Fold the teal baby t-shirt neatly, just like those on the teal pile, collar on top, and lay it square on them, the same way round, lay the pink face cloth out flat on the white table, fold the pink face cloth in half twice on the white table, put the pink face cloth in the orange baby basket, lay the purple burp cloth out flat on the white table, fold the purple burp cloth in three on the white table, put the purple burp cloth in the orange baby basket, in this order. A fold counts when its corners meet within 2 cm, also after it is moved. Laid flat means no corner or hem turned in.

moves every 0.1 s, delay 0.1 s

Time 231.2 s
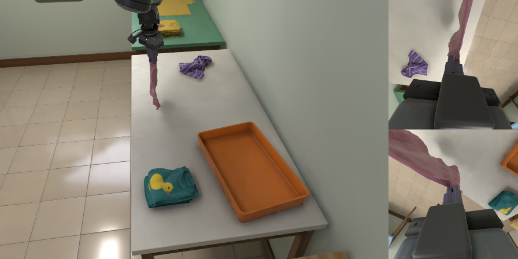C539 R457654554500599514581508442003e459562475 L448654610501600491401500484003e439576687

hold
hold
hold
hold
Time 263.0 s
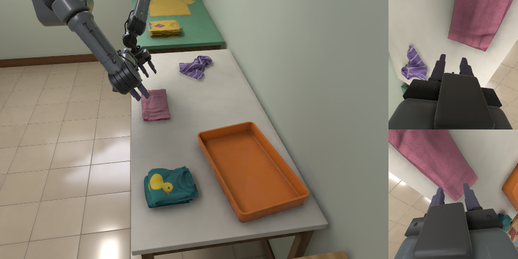C539 R439713574548588503581457461048e435642494 L444709628541591497410541484037e443591683

R501499516507512507500 L507497512497501509500e485489530
R501500517507512508500 L506497513496502510500e480492531
R501500518507512508500 L504497514496502510500e479494530
R501500519506513508500 L503498515497501508500e479499526
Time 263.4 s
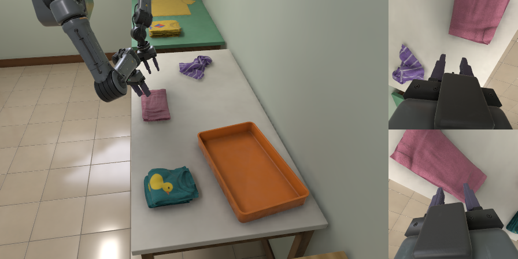C539 R439713581539592504577470444048e425648494 L446708633529595492405528485037e438588693

R503501518504514508500 L501500515497500507500e479501524
R503502519503514507500 L500501516497500506500e478503522
R503503521502514506500 L500500518498501504500e477503522
R504505522502514506500 L501500520498500503500e476503521
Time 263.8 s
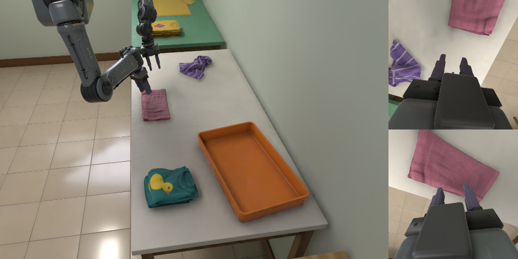C539 R440714589528596502567482427048e408657502 L446708640519597488403517484037e428588704

R503507523502514506500 L500500521498500504500e475505519
R503508523501514506500 L499500520498500504500e477503517
R503509522501514506500 L499500519498500504500e478503515
R502510521502513506500 L499500518498500503500e478505513
